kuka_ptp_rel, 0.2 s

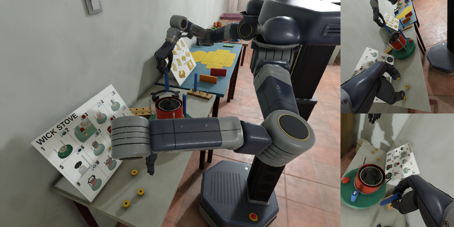R joints 38 72 -67 101 74 -78 1, 482 -65 296, 0 0 -100, 58 81 0, 11, tips 14 32 124, 24 58 125, 6 58 125, -10 42 56, -22 42 51. L joints 81 81 -73 60 111 -103 -91, 404 492 264, 0 0 -100, -25 97 0, 39, tips 15 -20 124, 23 -73 126, 6 -74 126, -10 -40 65, -21 -39 60. Torso joints 631. Base. Camera 265 828 700, 18 -78 -59, -98 -20 -4

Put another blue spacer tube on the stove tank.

R: PTP_REL {A1 -8.82, A2 4.39, A3 0.86, A4 -6.37, A5 -2.01, A6 0.48, A7 6.07}
R: GRIP(0.0)
L: PTP_REL {A1 0.02, A2 0.05, A3 0.04, A4 0.03, A5 0.04, A6 -0.05, A7 0.05}
L: GRIP(39.0)
